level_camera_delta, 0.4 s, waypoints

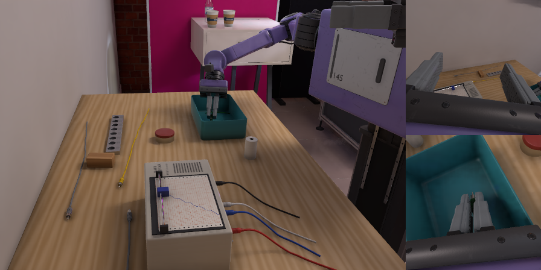R 43 470 1147, -6 70 -71, -100 0 9, 10. L 206 64 565, -94 7 33, 33 2 94, 94. Base. Camera 1297, 1 43 90, 100 -3 0

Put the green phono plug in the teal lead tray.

R500524500500500500514 L500500500 B500500500
